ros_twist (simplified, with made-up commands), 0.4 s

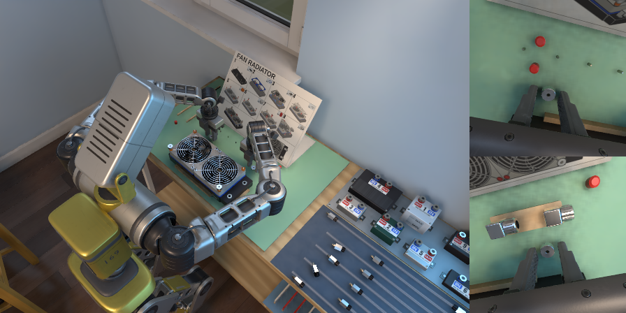R 536 -79 814, 0 0 -100, -4 -100 0, 31. L 542 155 814, 0 0 -100, -4 -100 0, 31. Base. Camera -138 -571 1938, 46 41 -79, 66 -75 0

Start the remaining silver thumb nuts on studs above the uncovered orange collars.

right_twist: {linear: {x: 0.000, y: 0.000, z: -0.008}, angular: {x: 0.00, y: 0.00, z: 0.00}}
right_gripper: {position: 0.031}
left_twist: {linear: {x: 0.000, y: -0.001, z: -0.009}, angular: {x: 0.00, y: 0.00, z: 0.00}}
left_gripper: {position: 0.031}
cmd_vel: {linear: {x: 0.000, y: 0.000}, angular: {z: 0.000}}
